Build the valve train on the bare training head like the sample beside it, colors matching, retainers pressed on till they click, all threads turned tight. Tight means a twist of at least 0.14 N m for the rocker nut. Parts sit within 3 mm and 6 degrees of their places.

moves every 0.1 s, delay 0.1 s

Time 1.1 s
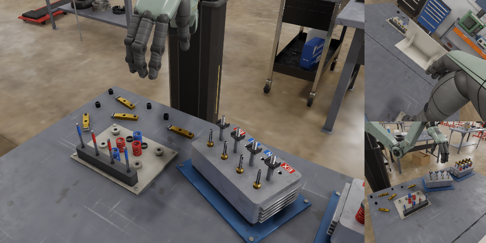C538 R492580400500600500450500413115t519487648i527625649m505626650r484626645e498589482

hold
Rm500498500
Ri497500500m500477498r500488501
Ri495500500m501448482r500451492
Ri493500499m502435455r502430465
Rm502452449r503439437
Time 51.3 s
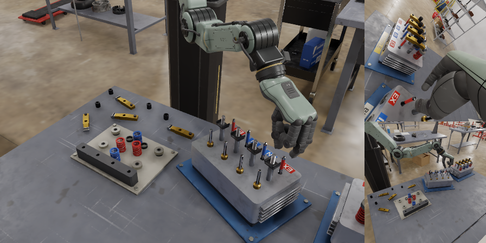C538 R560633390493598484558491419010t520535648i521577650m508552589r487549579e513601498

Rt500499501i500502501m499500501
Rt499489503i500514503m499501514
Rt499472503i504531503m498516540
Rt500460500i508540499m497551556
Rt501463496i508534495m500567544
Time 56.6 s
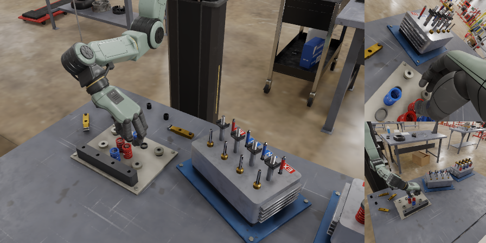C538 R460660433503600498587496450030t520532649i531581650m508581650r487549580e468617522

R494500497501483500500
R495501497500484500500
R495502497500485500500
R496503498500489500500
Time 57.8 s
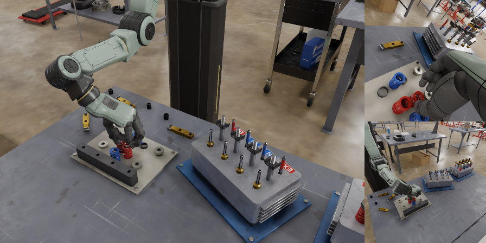C538 R457663431503600499599497483030t520532649i531581650m508581650r487549580e462608508

R501512500
R500510500
R500508500
R500504500
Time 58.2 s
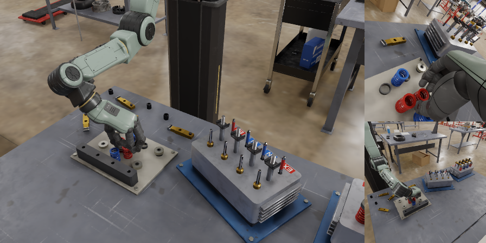C538 R457667431503600499599497483030t520532649i531581650m508581650r487549580e462608508

R500501500
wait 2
Rt500504500i500497500m500496500
Rt500505500i500496500m500495500
Rt500505500i500495500m500495500
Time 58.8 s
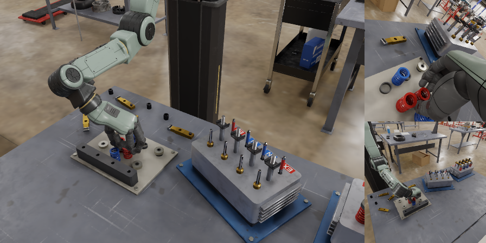C538 R457668431503600499599497483029t520532649i531580650m508580650r487549580e462608508

Rt500505500i500495500m500495500
Rt499500500i500495500m500499500
Rt500504499i500499500m500498499
Rt501509497i499498499m500497498r500500497
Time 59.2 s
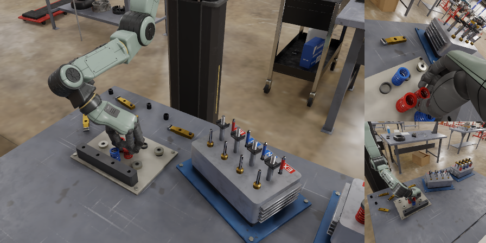C538 R457668431503600499599497483021t519536649i531576650m508575650r487549580e462608508

Rt502514496i499496498m500495497r500500496
R500496500m500494498
R500488500t501512497i499493498m500493498r500500497
R504476499500502500500r500500497
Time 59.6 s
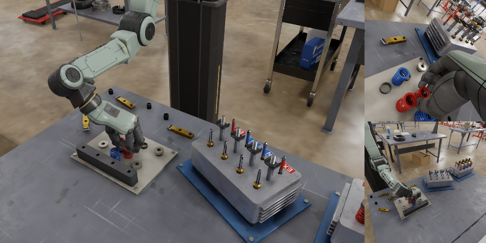C538 R457668431503600499599497483019t520538648i531576650m508575649r487549576e462608508

R510465498500504500500r500500497
R519460496500507500500r500500497
R528461494500511500500r500501497
R535466492501514499500
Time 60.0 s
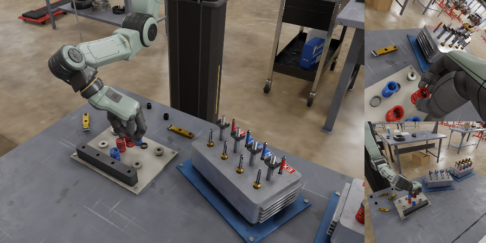C538 R461654430503600499597497477019t520537648i531575650m508575650r487549573e464609510

R540471491501516499500r500501497
R542475490500517499500
R543479490500518499500
R544482491500518500500t502513497r500501498
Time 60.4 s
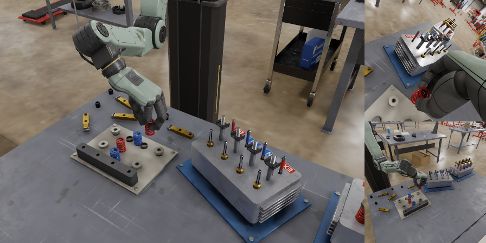C538 R478640426503600499589497455019t519537648i531575650m508575650r487550569e472613512

R543484491499517500500
R543485491499517499500
R543485490500518499500
R542487490500517500500
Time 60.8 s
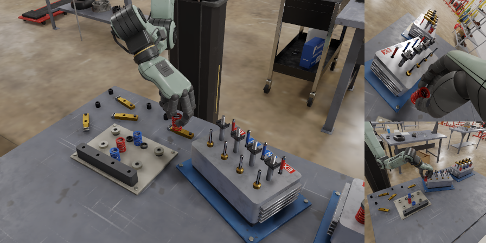C538 R497633421502600498573497432019t520538649i531576650m508575650r487551567e482616515

R540489491499516500500
R533493493499514499500
R523498495499510499500
R513502498500505500500
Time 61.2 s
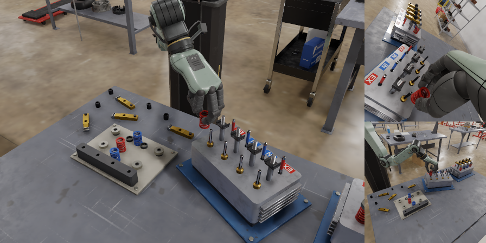C538 R515628417502600497554497416019t520538649i531576650m508575650r487551567e490616515

hold
R500500500
hold
hold
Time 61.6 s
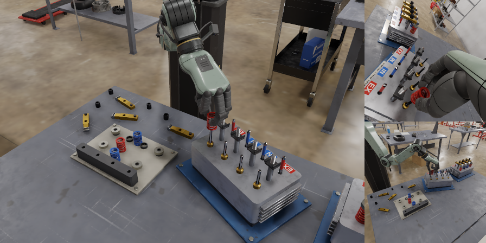C538 R518628416502600497550497414019t520538649i531576650m508575650r487551567e492616515

R500503500
R500508501
R499511501
R499512500499500501500
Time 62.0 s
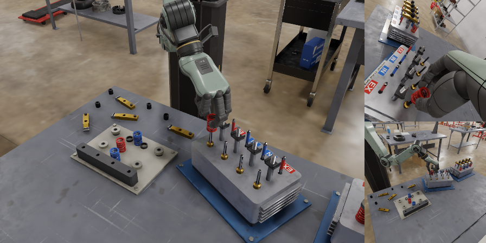C538 R518631417502600497551497414019t520538649i531576650m508575650r487551567e492616516

R500516500
R501521500500500500500
R500522500
R499519500
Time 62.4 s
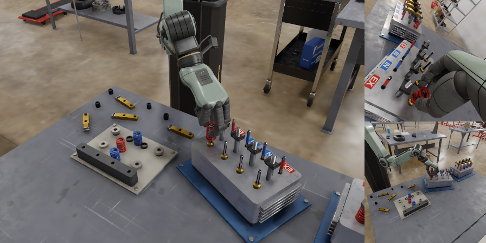C538 R518639416501600497551497414019t520538649i531576650m508575650r487551567e492618519

R500514500
R500509501
R500504501
hold
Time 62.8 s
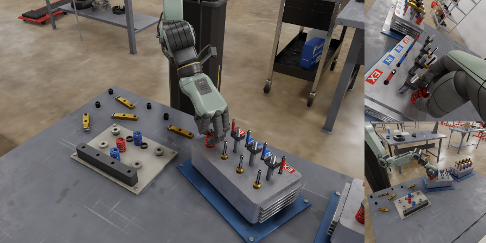C538 R518644417501600497551497414019t520538649i531576650m508575650r487551567e492619522

R500500500
hold
Rt501509498i499496499m500496499r500501500
Rt500503499i500499499m500498499r500501500
Rt500499500i500501500m500501500r500499500
Rr500499500
Rt500499500i500501500m500501500
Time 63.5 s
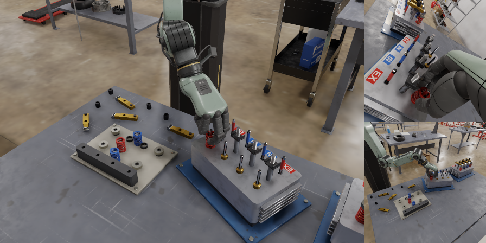C538 R518644417501600497551497414021t520536649i531576650m508576650r487551567e492619522

Ri500501500m500501500
Rt500497500i500503500m500503500
Rt500493500i500507500m500507500r500499503
Ri500506500r500499506
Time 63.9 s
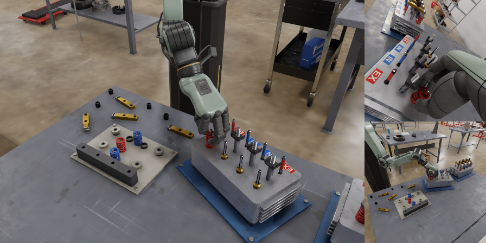C538 R518644417501600497551497414024t520535649i531578650m508577650r487551567e492619522

Rt500496500i500503500r500499506
Rr500499507
Rr500499506
R500499500r500499505
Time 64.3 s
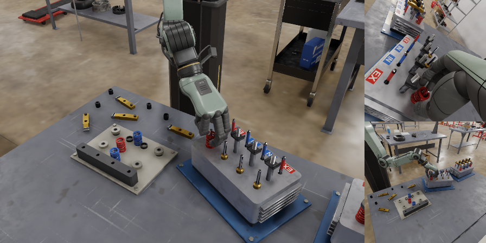C538 R518644417501600497551497414035t520529649i531584650m508584650r487549574e492619522

R499492500r500500503
R497484501
R491477505500501500500
R483475510500502500500
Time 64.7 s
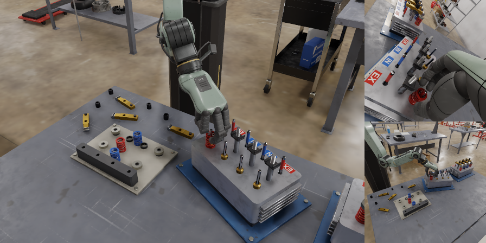C538 R517641417501600497551496414036t520529649i531583650m508584650r487548579e491619521

R471481515500503500500
R462491520501503500500
R458501522501504500500
R457508523500504500500
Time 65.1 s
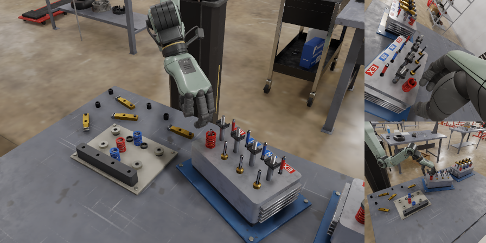C538 R506633423501600496547496412036t520529649i531583650m508584650r487549579e488620524

R457513523500504500500
R458516522501504500500
R459519521501504500500
R460521521500503500500
